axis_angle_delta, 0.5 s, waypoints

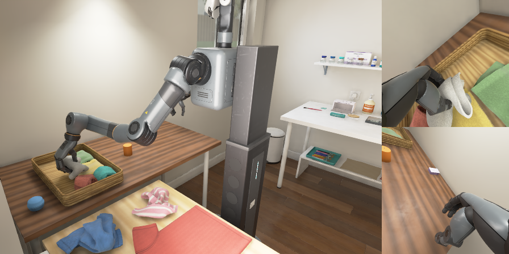R 513 -184 887, -6 -3 -100, 90 42 -7, 50, tips 17 14 124, 27 80 125, 6 80 125, -16 80 121. L 485 551 807, 0 -26 -96, -4 -96 26, 20, tips 13 -29 123, 25 -64 124, 6 -66 125, -14 -61 122. Base. Camera -560 910 1378, 61 -70 -36, -75 -66 2

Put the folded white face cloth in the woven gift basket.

right position: 0.0 0.0 0.0; gripper: 5.0; thumb: 0.0 0.0 0.0; index: 0.0 0.0 0.0; middle: 0.0 0.0 0.0; ring: 0.0 -0.1 0.0
left position: 0.1 0.1 -1.3; rotation: -0.99 0.02 -0.11 0.9; gripper: 0.5; thumb: 0.5 -1.5 -0.4; index: -0.1 0.6 -0.2; middle: 0.0 0.5 -0.2; ring: 0.0 0.1 -0.1
base: 0.0 0.0 0.0
